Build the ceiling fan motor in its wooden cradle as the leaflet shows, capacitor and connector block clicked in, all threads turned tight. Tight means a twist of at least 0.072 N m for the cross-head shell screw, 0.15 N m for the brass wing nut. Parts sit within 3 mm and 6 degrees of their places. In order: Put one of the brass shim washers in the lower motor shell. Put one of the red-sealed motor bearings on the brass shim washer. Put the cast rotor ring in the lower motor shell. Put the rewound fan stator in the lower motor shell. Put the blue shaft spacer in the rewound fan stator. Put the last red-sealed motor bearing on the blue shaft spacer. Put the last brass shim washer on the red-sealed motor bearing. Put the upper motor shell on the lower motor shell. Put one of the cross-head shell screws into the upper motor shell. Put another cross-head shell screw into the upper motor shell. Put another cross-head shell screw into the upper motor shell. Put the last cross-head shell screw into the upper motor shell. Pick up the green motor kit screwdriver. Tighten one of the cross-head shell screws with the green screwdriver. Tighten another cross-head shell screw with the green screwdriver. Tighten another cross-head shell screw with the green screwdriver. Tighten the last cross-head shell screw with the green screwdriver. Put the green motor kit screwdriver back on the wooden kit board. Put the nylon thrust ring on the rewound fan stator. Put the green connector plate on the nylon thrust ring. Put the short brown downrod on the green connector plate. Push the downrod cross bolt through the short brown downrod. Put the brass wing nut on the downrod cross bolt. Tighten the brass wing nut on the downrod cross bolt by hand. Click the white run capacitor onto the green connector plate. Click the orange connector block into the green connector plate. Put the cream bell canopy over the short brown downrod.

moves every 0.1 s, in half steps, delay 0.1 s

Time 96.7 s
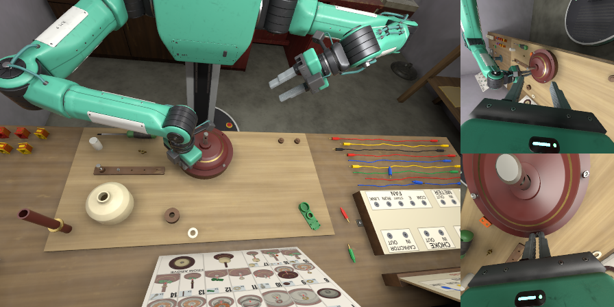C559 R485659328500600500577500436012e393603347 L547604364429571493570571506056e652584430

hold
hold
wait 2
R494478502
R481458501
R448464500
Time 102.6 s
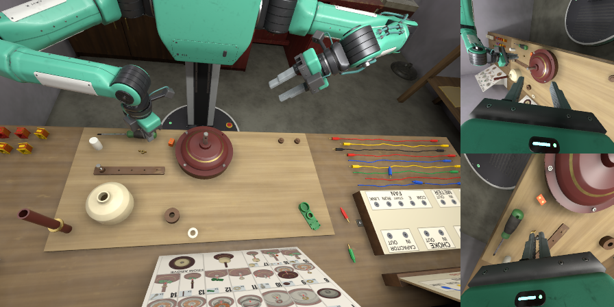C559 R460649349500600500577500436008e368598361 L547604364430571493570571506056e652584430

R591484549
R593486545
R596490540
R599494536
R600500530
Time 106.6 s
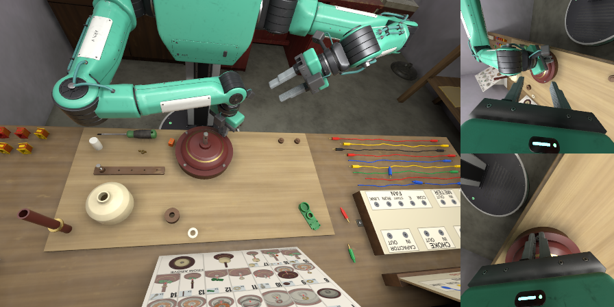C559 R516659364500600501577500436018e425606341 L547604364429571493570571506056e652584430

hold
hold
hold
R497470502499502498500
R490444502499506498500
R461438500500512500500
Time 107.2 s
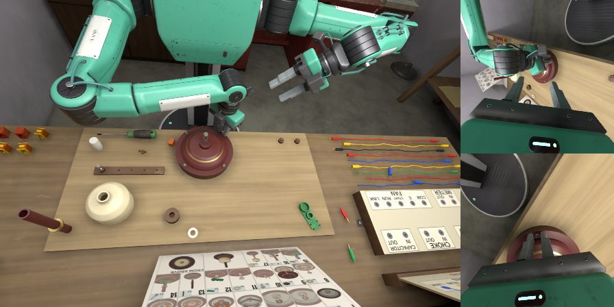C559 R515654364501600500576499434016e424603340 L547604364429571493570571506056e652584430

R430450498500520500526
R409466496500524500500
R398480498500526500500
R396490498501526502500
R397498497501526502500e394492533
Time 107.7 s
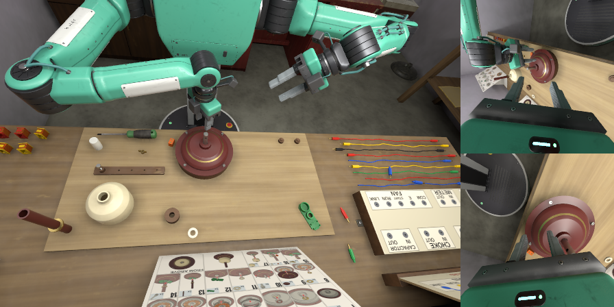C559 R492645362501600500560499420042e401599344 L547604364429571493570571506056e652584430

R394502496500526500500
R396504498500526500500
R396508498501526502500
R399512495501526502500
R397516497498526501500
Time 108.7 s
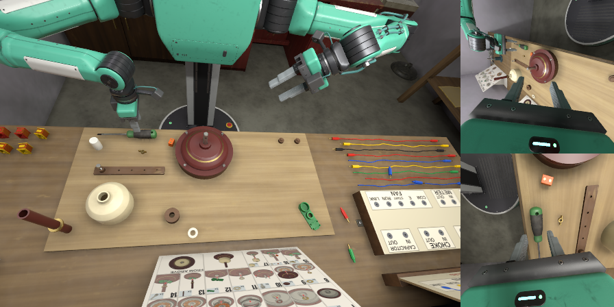C559 R439655359501600500516500401042e348600382 L546604364429571493570571506056e652584430

R466526500498512501500e477500533
R484520502498508501500
R496508501
R498504501
hold
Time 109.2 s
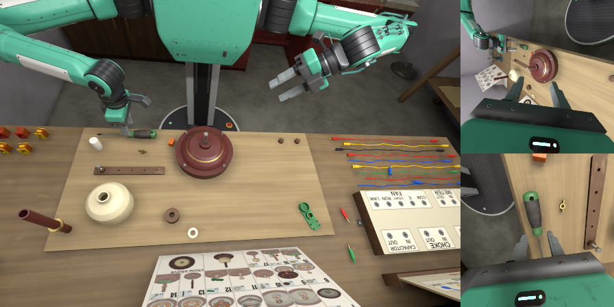C559 R434659359501600500509500400042e345600387 L547604364429571493570571506056e652584430

hold
hold
hold
hold
R501498502
hold
R501498502
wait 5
R498518501
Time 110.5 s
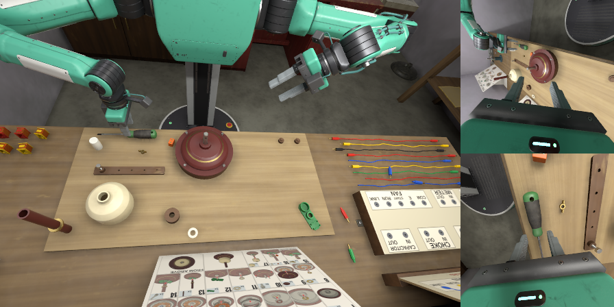C559 R434659359500600500509500400042e345600387 L547604364430571493570571506056e652584430

R498538501
R500542503
R501534502500500500500
R500524503
R500514503
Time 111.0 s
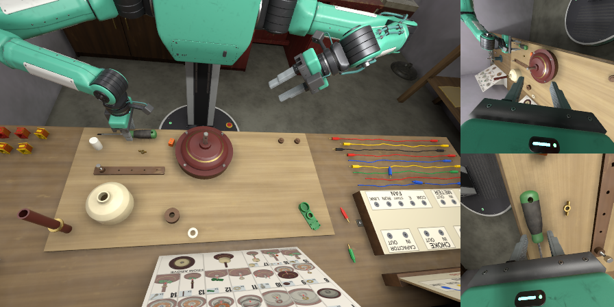C559 R434668359500600500509500400042e345604387 L547604364430571493570571506056e652584430

R500506503
hold
R498500501
R498500501500500500460
R500500503500500500460
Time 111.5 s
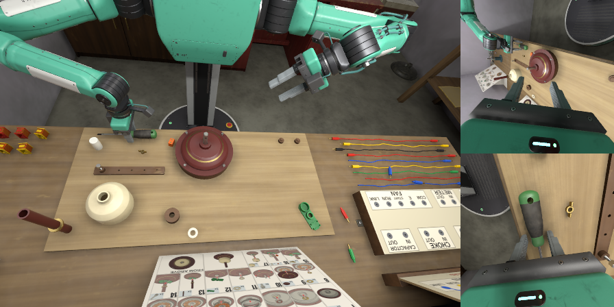C559 R434670359500600500509500400041e345604387 L547604364430571493570571506056e652584430

R501498502500500500469
hold
hold
hold
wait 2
R504468502500500493500 L468502500
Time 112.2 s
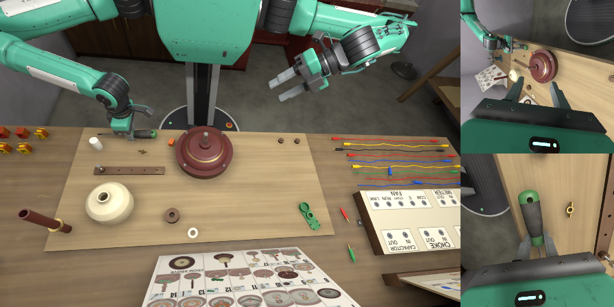C559 R434670359500600500509500400026e346605387 L547604364430571493570571506056e652584430

R514438502501500484500 L436504496
R536424499504500470500 L412506493
R559420497503500459500 L402506493e469476407
R574422497504500453500 L401506494
R581424497503500452500 L402506496
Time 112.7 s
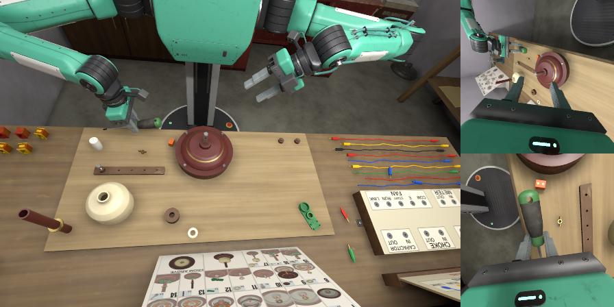C559 R446651359528596503509500400026e343600390 L525606362430571494571571506056e645579408

R585426496503500452500 L401508494
R583430496504500453500e508500487 L402508493e436472406
R574440497503500459500 L399508493e427470407
R559456497501500467500 L405510494e427472417
R539480500501500477500 L419512496
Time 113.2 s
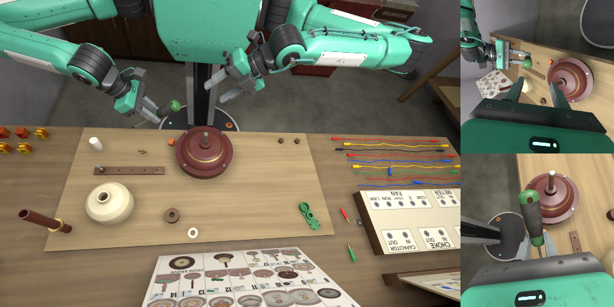C559 R466635357562578505509500400026e345600387 L498609360430571494571571506056e627572383

R522496499501500487500 L439512497
R511502502500500493500 L460510499
L478508501
L491504501
hold
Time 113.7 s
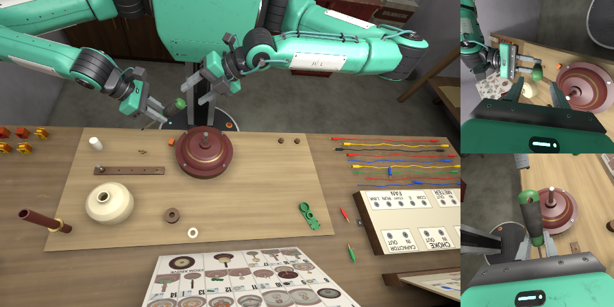C559 R469635357567574506509500400026e345602387 L487612359430571493571571506056e618570374

hold
hold
hold
L502500503
L504500502
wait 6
L481518501
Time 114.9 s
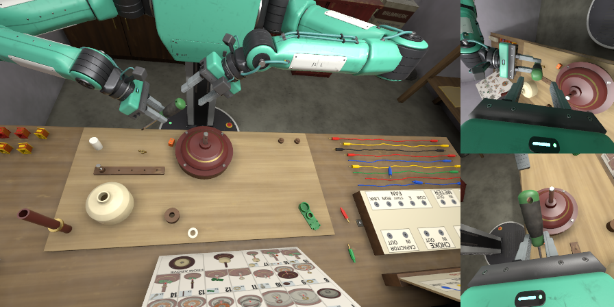C559 R469635357567574506509500400026e345602387 L488612359430571493570571506056e619570375

L460540499501502502500
L447554498e446516458
L444556498500500500500
L453546499
R502498503 L464534501
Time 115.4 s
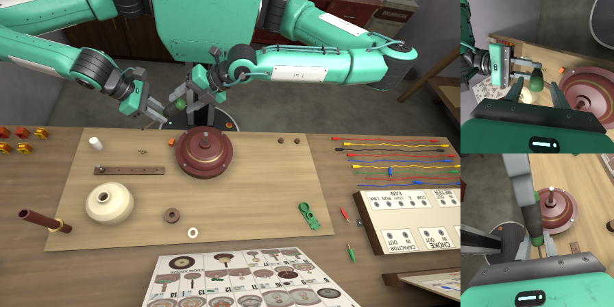C559 R469635357567574506509500400026e345602387 L476624358429571494570571506056e606574364

L478522501
L488514501
L496506501
hold
hold
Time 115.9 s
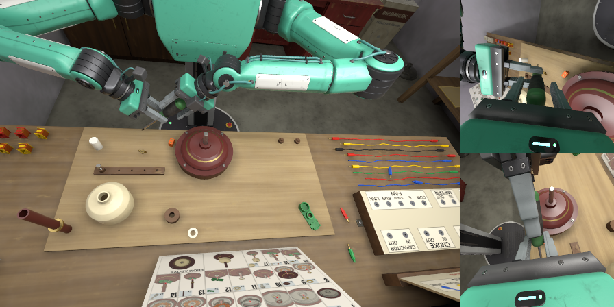C559 R469635357567574506509500400026e345602387 L471629357429570494570571506056e602576362

L502498503500500500460
L501498502500500500460
L501498502500500500460
L501498504500500500465
hold
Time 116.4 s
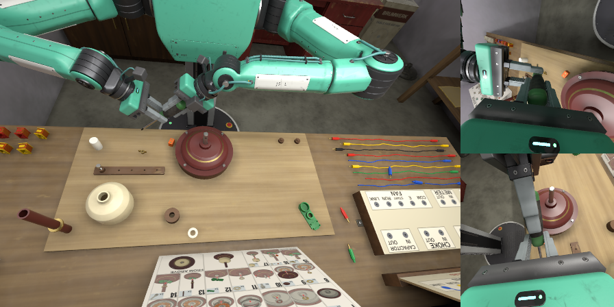C559 R469635357567574506509500400026e345602387 L471629357429571494570571506029e602576362

hold
hold
hold
R501498502500500500518
hold
L501498502
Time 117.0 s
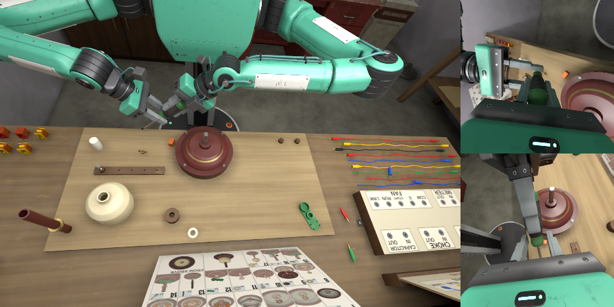C559 R469635357567574506509500400044e345602387 L471629357429571494570571506029e602576362

hold
R493488500
R476468500
R457448498
R443434499
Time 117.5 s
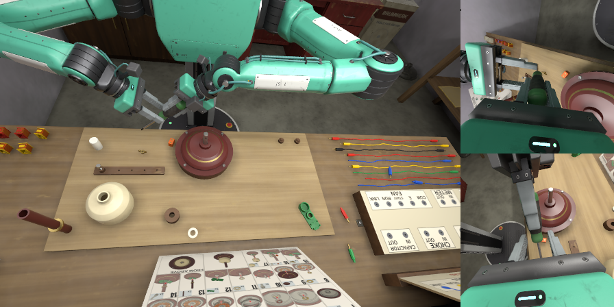C559 R464629357567574506509500400044e342599392 L471629357429571494570571506029e602576362

R438430499
R443434499
R454444498 L507494503504490492500
R466458497 L518488505514472475500
R476472500 L524480510521456461500e455414495
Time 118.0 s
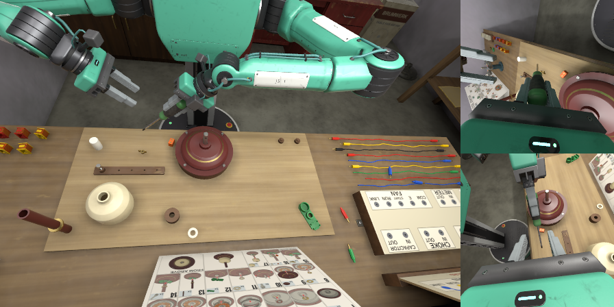C559 R450613355567574506509500400044e337593403 L473628357436577491575564516029e600571361

R484480502 L528476512525446453500e436396499
R492488503 L532472514528442449500
L536472516529440448500
L534474517527446452500
L529480516521456461500
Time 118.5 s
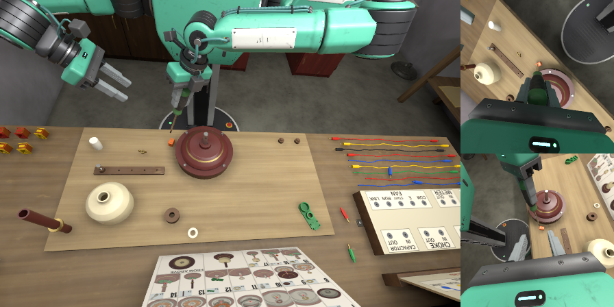C559 R447611355567574506509500400044e336593404 L481622361483598492572518567029e581547362

L522488514516466471500
L514496510510478483500
L508502504506488491500
L504502502502496496500
hold
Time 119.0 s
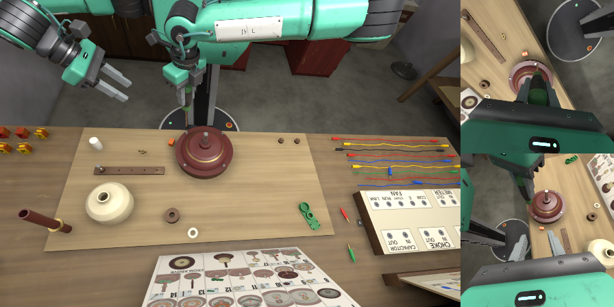C559 R447611355567574506509500400044e336593404 L484621362500600500560500580029e575544362

hold
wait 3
R504498502
hold
hold
hold
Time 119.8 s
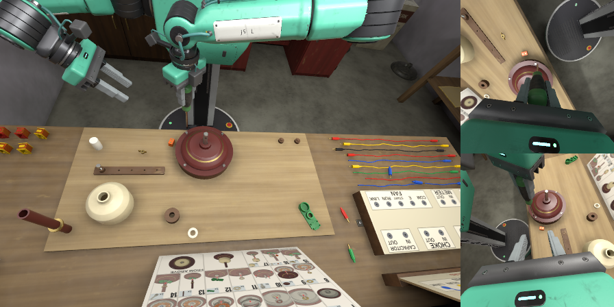C559 R447611355567574506509500400044e336593404 L484621362500600500560500580029e575543362

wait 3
L502500499
L499500491
L499502488
L501506494
L502510499
L501510502
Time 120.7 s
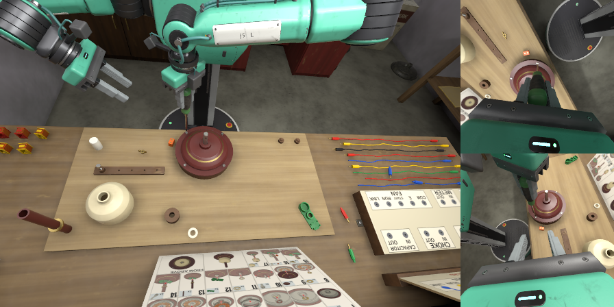C559 R447611355567574506509500400044e336593404 L484622360500600500560500580029e574545361

L501508502500522500500
L501504502500560500500
L500502503499586498500
L501502502500594500500
L502502503500594500500
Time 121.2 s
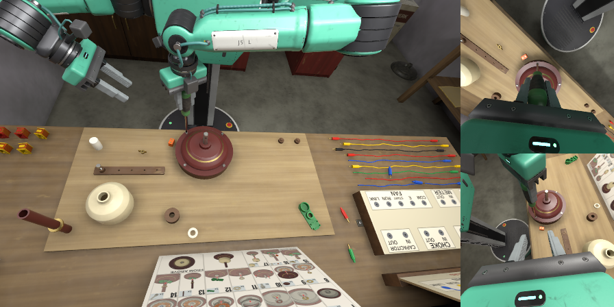C559 R447611355567574506509500400044e336593404 L483624360501600499590500544029e575552358

L502500503500596500500
L501500502502594499500
L500500503500596497500
L503500505499596498500
L503500505499594498500
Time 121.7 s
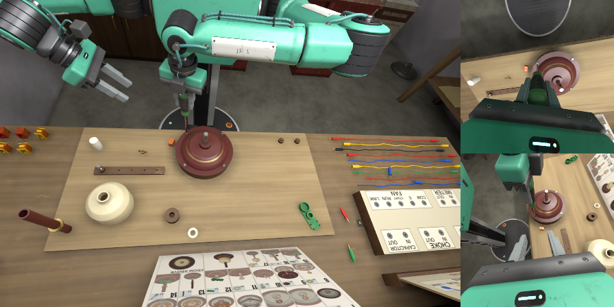C559 R447611355567574506509500400044e336593404 L483624360500600500591500458029e576561355

L502500503500594497500
L504500502500596497500
L504502502500596497500
L507502503499580498500
L507502503499544498500
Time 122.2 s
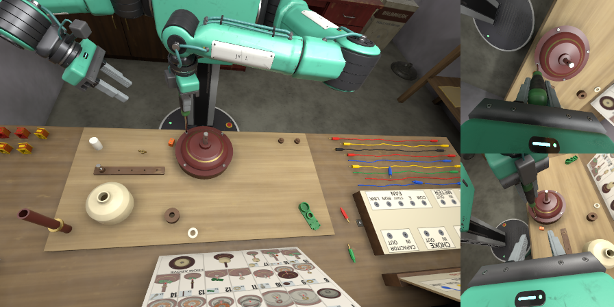C559 R447611355567574506509500400044e336593404 L483624361499600500526500403029e576569353

hold
hold
L501502502499500496500
L501502502499512496500
L497500502499526496500
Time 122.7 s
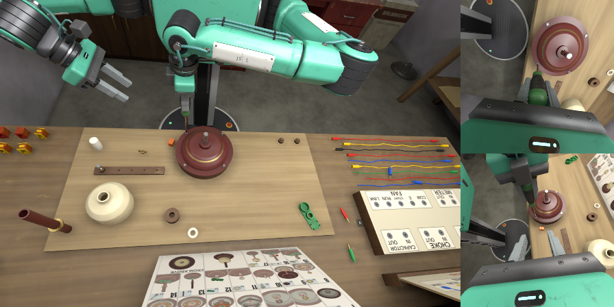C559 R447611355567574506509500400044e336593404 L483624361499600500512500401029e576569353

L501502502499544498500
L502502503499560498500
L503500500500574500500
L501500502499586498500
L503500505497594500500
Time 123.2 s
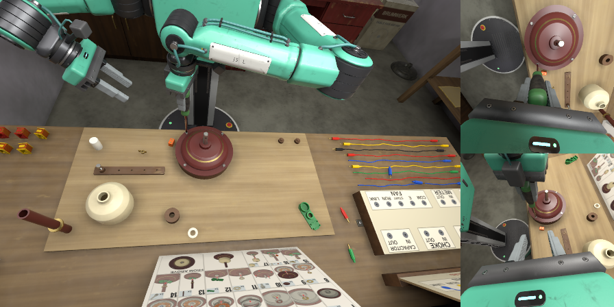C559 R447611355567574506509500400044e336593404 L482624361500600501460501408029e575574352

L502500503497596500500
L503502498500594500500
L502500499500594500500
L503502500498596501500
L504502502497596502500
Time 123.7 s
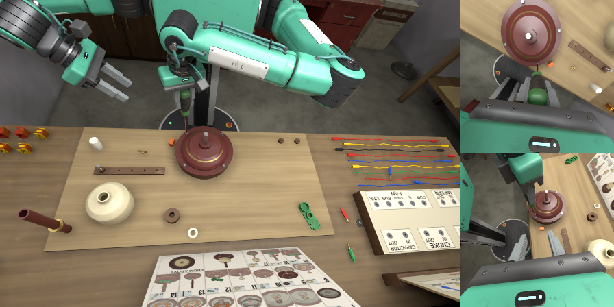C559 R447611355567574506509500400044e336593404 L483624361501600501404501473029e574579351

L504500502497598502500
L502500499498596501500
L502500499498594501500
L500500500498564501500
L501500502497526502500
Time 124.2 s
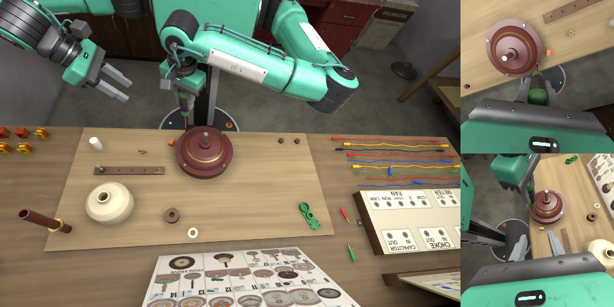C559 R447611355567574506509500400044e336593404 L483624361501600501417500556029e574583351

hold
hold
L501494502498492501500
L502490503498480501500
L503490505498444501500e507480503
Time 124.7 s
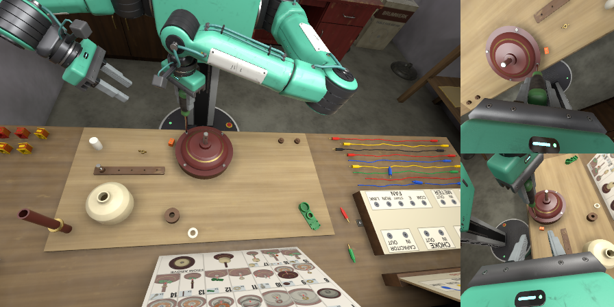C559 R447611355567574506509500400044e336593404 L483624361501600501418500557029e574583351

L502494506498408501500
L502496506498390501500
L498496501500388500500
L500498500501388502500
L500498500501386502500e500482503
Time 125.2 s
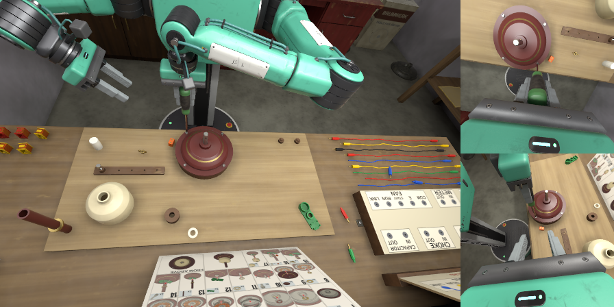C559 R447611355567574506509500400044e336593404 L483623361500600500404500473029e574578351

L500498503500388500500
L498498501500388500500
L500498503498388501500e502480503
L501498502498384501500
L503496498501386502500
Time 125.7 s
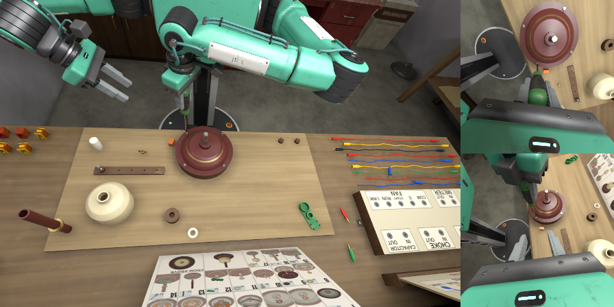C559 R447611355567574506509500400044e336593404 L482623361500600499476499403029e574572352

L504498499501386502500e503478505
L504498499501386502500
L500498500500388500500
L500498500500386500500e499474506
L502498503498386501500
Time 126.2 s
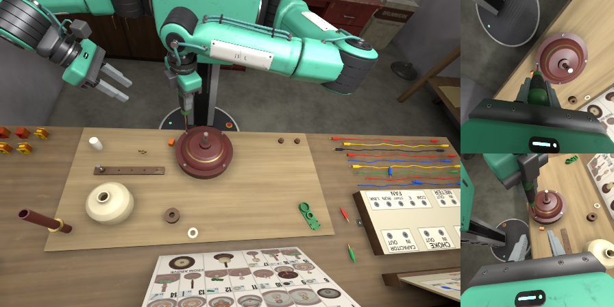C559 R447611355567574506509500400044e336593404 L482623360501600500573500431029e575566354

L507498503500386503500
L506496501501386502500e503474508
L506496501501388502500
L501498502500386500500
L502500503500386500500e500470510
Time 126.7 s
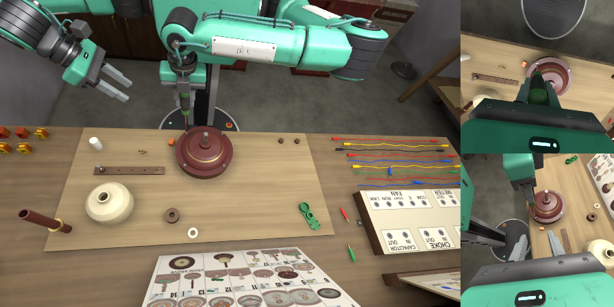C559 R447611355567574506509500400044e336592404 L483623360500600500595500530029e576558356

L503502505498396501500
L503506505498440501500
L503510500501490502500
L503506500500548500500
L500504500500592500500e500528490
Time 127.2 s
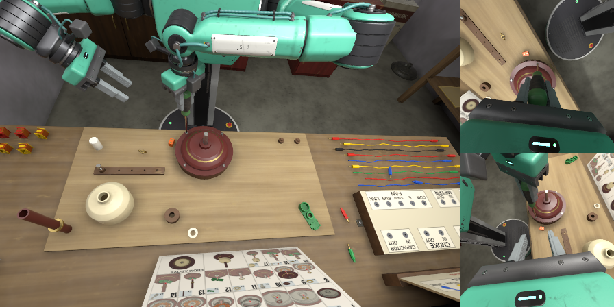C559 R447611355567574506509500400044e336593404 L483624360500600500567500574029e576556357

L500504500500610500500
L500504500500614500500
L500504500500616500500e496532491
L498504504499616498500
L499504506497616500500
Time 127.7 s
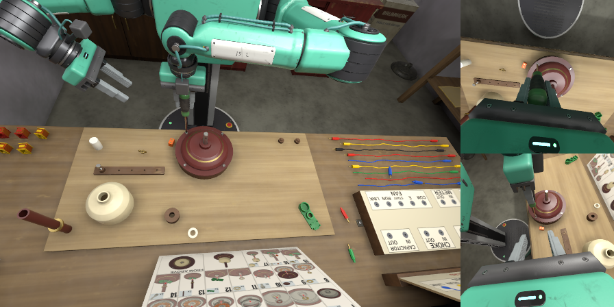C559 R447611355567574506509500400044e336593404 L483624360500600501598500482029e575563354

L500504503500616500500
L502504503500616500500e500530493
L502504503500616500500
L502504503500618500500
L502504503500616500500e499524496
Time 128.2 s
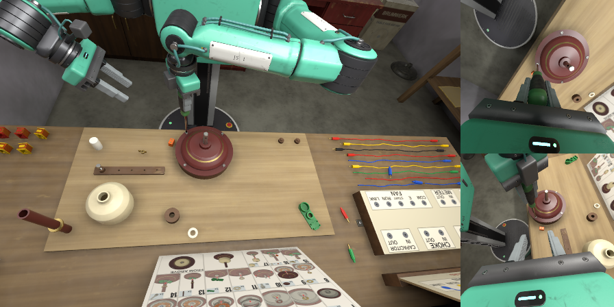C559 R447611355567574506509500400044e336593404 L482624361500600500532500405029e575571353

L502504506499616498500
L502504506499616498500
L505504504500616500500
L505504504500616500500
L505504504500616500500e503520498
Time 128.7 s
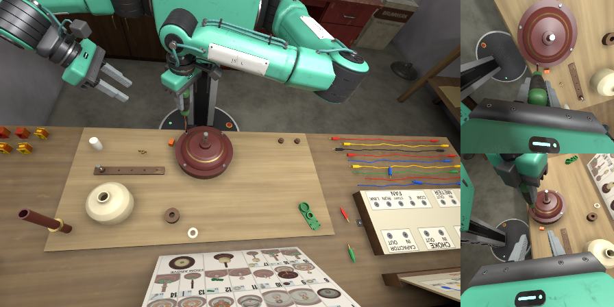C559 R447611355567574506509500400044e336593404 L483624361500600500433500426029e575576352

L506504501500616500500
L506504501500616500500
L504504502499616498500
L504504502499618498500e500520497
L506504501500608500500
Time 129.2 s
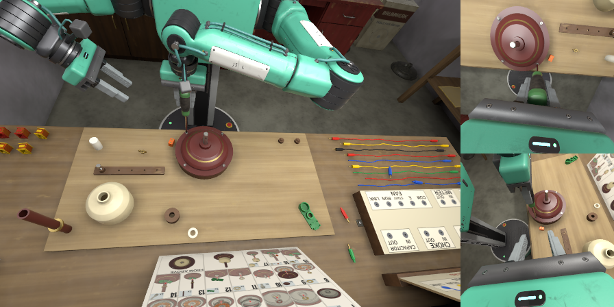C559 R447611355567574506509500400044e336593404 L483624361500600500403500523029e575581351

L504504502500568500500
L503504500500528500500
hold
hold
L501496502500494500500
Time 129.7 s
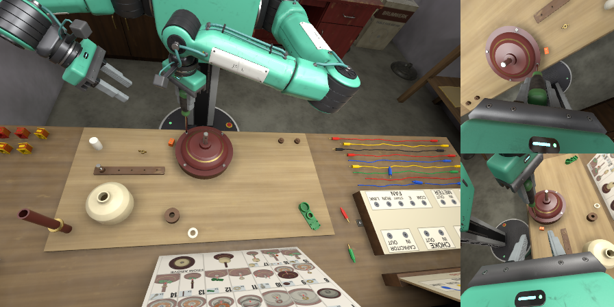C559 R447611355567574506509500400044e336593404 L483624361500600500420500560029e575582351

L501490502500482500500
L503488505498446501500
L502494506498408501500e504482502
L500498503500390500500
L497496502500386500500
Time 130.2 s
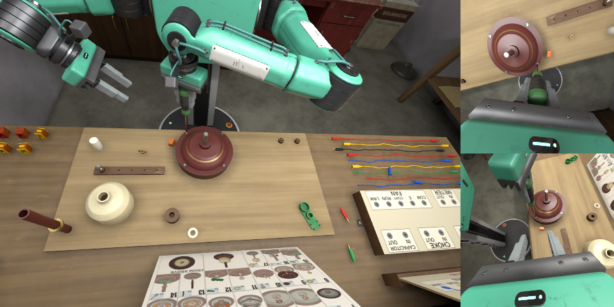C559 R447611355567574506509500400044e336593404 L483623361500600500401500515029e575579351

L498498501500388500500e497478502
L503498500501386502500
L502498503500386503500
L500498500500388500500e500480503
L498498501500386500500
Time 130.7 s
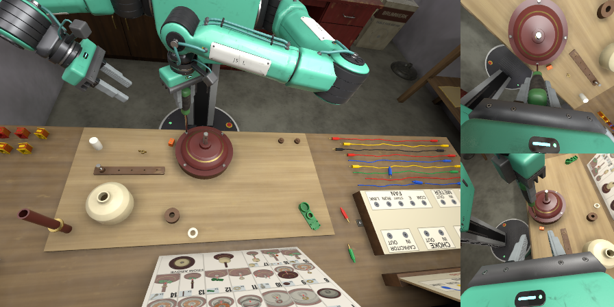C559 R447611355567574506509500400044e336593404 L483623361500600500438500422029e575573352

L498496501500384500500
L503498500501388502500e503480505
L504498499500386503500
L502498499500386500500
L500498500500386500500e499472506
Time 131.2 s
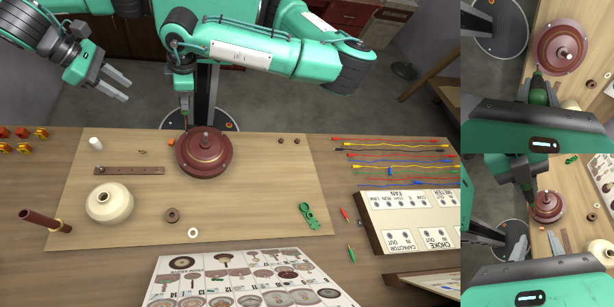C559 R447611355567574506509500400044e336593404 L483623361500600500539500408029e575567353

L502498499501386502500
L506498501500386503500
L504498502500386500500e503472508
L504498502500386500500
L501496502500388500500
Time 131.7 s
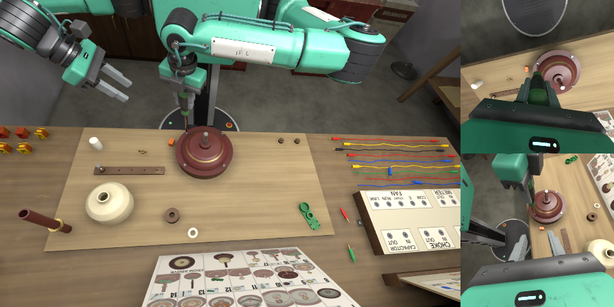C559 R447611355567574506509500400044e336593404 L483623360500600500599500489029e575559356

L505498504500388503500e501470512
L507500503500386503500
L506500501501394502500
L502506503500438500500
L501510502500490500500
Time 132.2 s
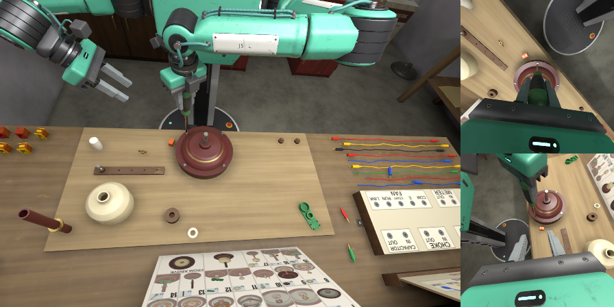C559 R447611355567574506509500400044e336593404 L484623360500600500564500577029e575552358

L500506500500548500500e498516494
L500504500500592500500
L501504502498612501500
L502504503498616501500e502534489
L498504501500616500500
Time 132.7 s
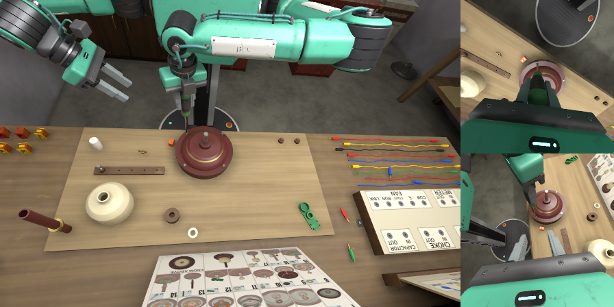C559 R447611355567574506509500400044e336593404 L483624360500600500597500523029e576559356

L498504504499614498500
L498504504499616498500
L501504504500618500500e497528492
L502504503500616500500
L502504503500616500500
